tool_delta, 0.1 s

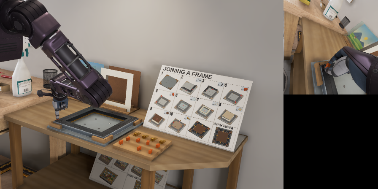R -334 541 1370, 0 100 0, -22 0 97, 4, tips 13 29 104, 13 52 105, 6 38 53, -8 35 47, -18 35 42. Base. Camera 585, 2 29 96, 100 -6 0

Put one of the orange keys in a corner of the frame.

R499497501500500500496t501512496i502488496m500500500r500499501l500500500 B500500500
